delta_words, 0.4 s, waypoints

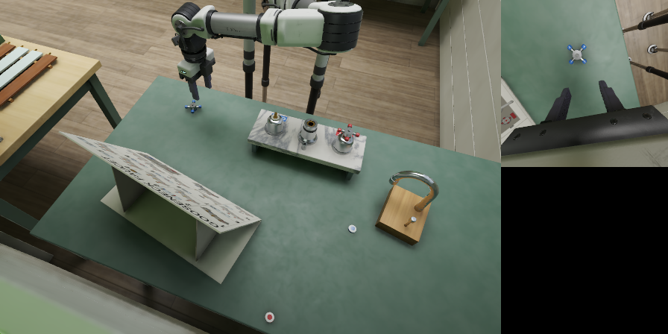R -156 610 682, 0 100 0, 54 0 84, 53. Base. Camera 719, 0 84 54, 100 0 0

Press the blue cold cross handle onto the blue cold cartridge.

R left 46 down 50 away 22 cw 10 B500500500
